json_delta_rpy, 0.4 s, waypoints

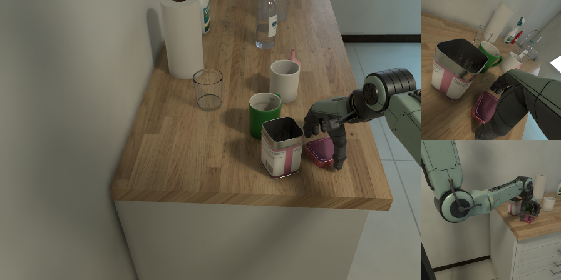R 530 210 939, 0 0 -100, 91 42 0, 100, tips 20 -3 148, 27 116 150, 5 117 150, -16 115 145. Camera -190 380 1589, 74 10 -66, 9 -99 -5

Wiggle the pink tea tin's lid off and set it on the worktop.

{"arm": {"position": {"x": 0.4, "y": 0.4, "z": 67.5}, "grip": 0.89, "thumb": {"thumb_x": 0.1, "thumb_y": -2.0, "thumb_z": 0.0}, "index": {"index_x": 0.0, "index_y": 1.3, "index_z": 0.0}, "middle": {"middle_x": 0.1, "middle_y": 0.8, "middle_z": -0.1}, "ring": {"ring_x": 0.1, "ring_y": 2.4, "ring_z": -0.1}}}
